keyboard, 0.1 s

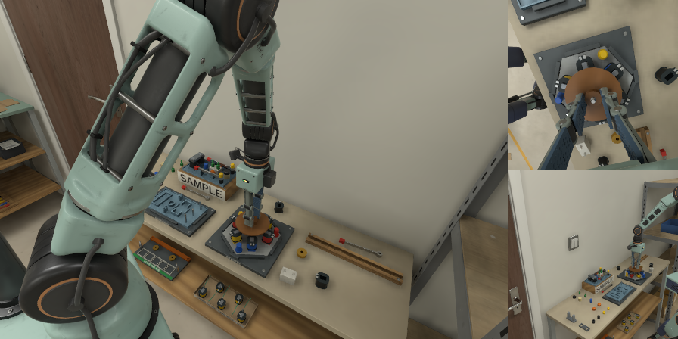R 27 535 550, 1 100 -1, 50 0 87, 27. Base. Camera 1467, 3 56 83, 100 -6 0

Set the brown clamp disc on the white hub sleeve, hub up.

> f3 x8
